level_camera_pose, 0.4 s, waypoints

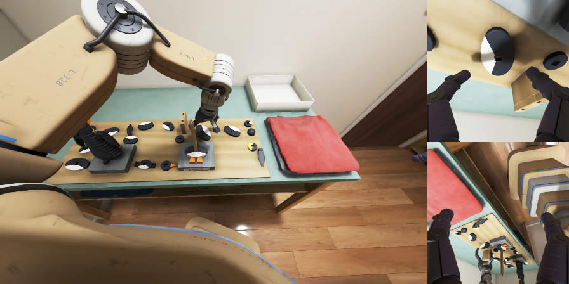R 399 257 92, -23 96 13, -50 0 -86, 126, tips 0 -74 146, 0 74 147. L -47 455 444, -20 92 33, -86 -1 -51, 83, tips 0 50 146, 0 -49 146. Base. Head 20 52. Camera 1297, 0 79 61, 100 0 0
R600564273477596513450500414126t500500500i500500500 L488614361480592533414499449083t500500500i500500500 B500500500 E500500

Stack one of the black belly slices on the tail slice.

L488616361480592533414500449083t500499500i500501500 E499500
